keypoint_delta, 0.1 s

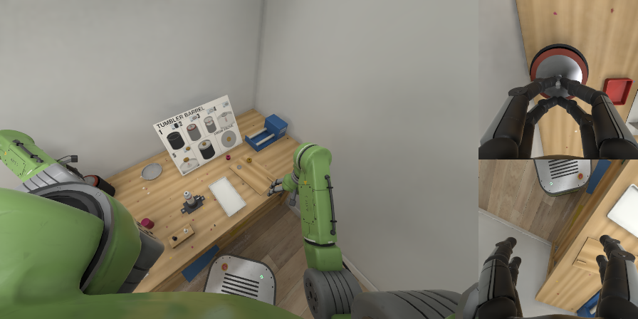R 197 596 259, 0 100 0, -92 0 39, 126, tips 18 -74 147, 18 74 147, -18 74 147, -18 -74 147. L -707 622 330, 0 100 0, 55 0 -83, 2, tips 18 9 146, 18 -10 146, -18 -6 146, -18 4 146. Base. Camera 765, 0 80 60, 100 0 0

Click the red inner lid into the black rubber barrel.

R501500500499500500499500500 L504501499491500506496499498t500490495i500517492m500519490r500481490 B500500500
